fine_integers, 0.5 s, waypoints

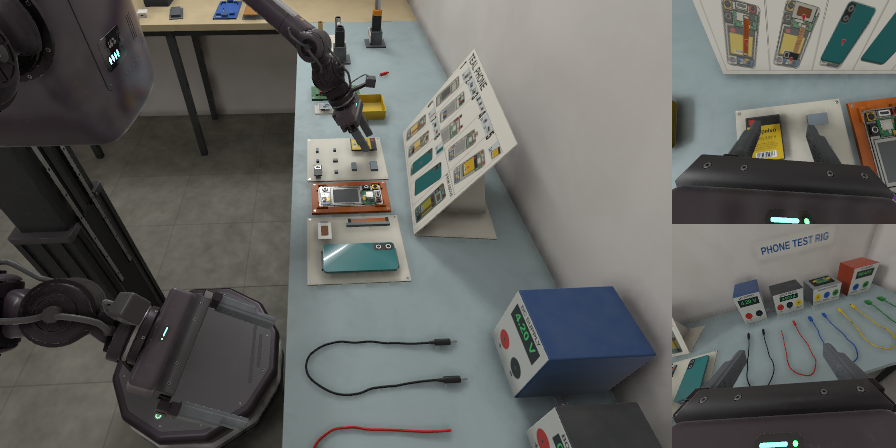R 322 -384 222, 88 -15 -46, -20 -98 -7, 110. L 547 333 48, 50 -11 -86, -21 -98 0, 65. Base. Camera 412 -585 681, 4 69 -73, 100 -5 0
32175,-38390,22213,26242,-3251,16155,11000,54727,33301,4773,29591,-3138,8208,6454,0,0,0

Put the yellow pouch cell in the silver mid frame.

32179,-38436,22232,26229,-3237,16151,11000,54438,36333,3616,30273,-32,8334,6455,3,-14,0
